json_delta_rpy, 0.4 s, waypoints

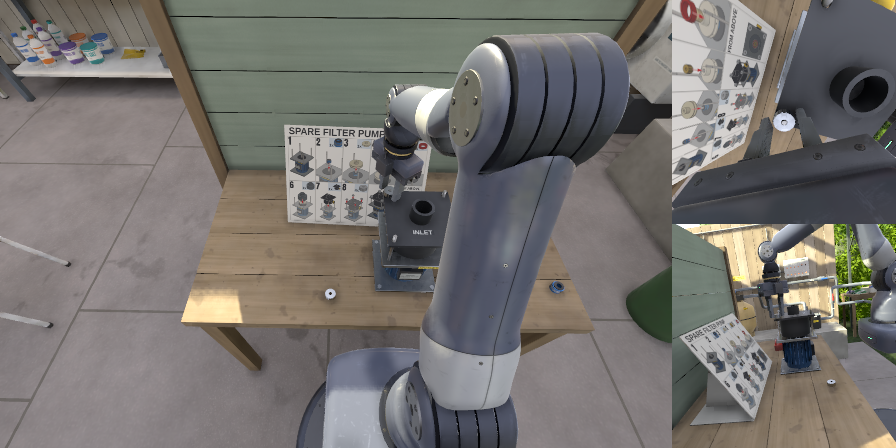R 515 47 255, -1 1 -100, -81 -59 0, 36. Base. Camera 14 157 799, 59 2 -81, 4 -100 0

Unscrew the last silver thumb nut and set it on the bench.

{"arm": {"position": {"x": 0.2, "y": -0.7, "z": -0.4}, "rotation": {"roll": -0.5, "pitch": 0.3, "yaw": -55.0}}, "base": {"forward": 0.1, "left": 0.1, "turn_left": 0.0}}
